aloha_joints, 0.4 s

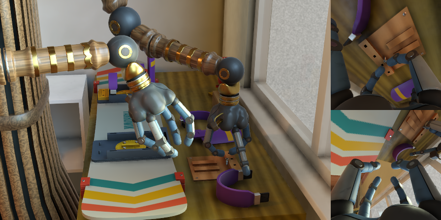R joints -27 -43 17 133 -2 -67 31, 375 -319 187, 46 -12 -88, 86 -21 47, 51, tips 0 -35 179, 35 0 179, 0 35 179, -35 0 179. L joints -24 21 -18 63 6 -82 52, 564 -112 39, 0 0 -100, -98 -19 0, 15, tips 0 17 163, 146 0 157, 0 -17 163, -146 0 157. Torso joints 576. Base. Camera 264 -1424 743, 7 92 -38, 100 -8 -1
[-0.426, 0.359, -0.317, 1.095, 0.109, -1.433, 0.905, 0.08, 0.000, 0.017, 0.163, 0.146, 0.000, 0.157, 0.000, -0.017, 0.163, -0.146, 0.000, 0.157, -0.463, -0.745, 0.304, 2.317, -0.044, -1.167, 0.533, 0.26, 0.000, -0.035, 0.179, 0.035, 0.000, 0.179, 0.000, 0.035, 0.179, -0.035, 0.000, 0.179, 0.576, 0.000, 0.000, 0.000]

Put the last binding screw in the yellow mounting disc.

[-0.441, 0.376, -0.318, 1.037, 0.114, -1.390, 0.912, 0.07, 0.000, 0.017, 0.163, 0.147, 0.000, 0.157, 0.000, -0.017, 0.163, -0.146, 0.000, 0.157, -0.463, -0.745, 0.303, 2.317, -0.045, -1.166, 0.533, 0.26, 0.000, -0.035, 0.179, 0.035, 0.000, 0.179, 0.000, 0.035, 0.179, -0.036, 0.000, 0.179, 0.576, 0.000, 0.000, 0.000]
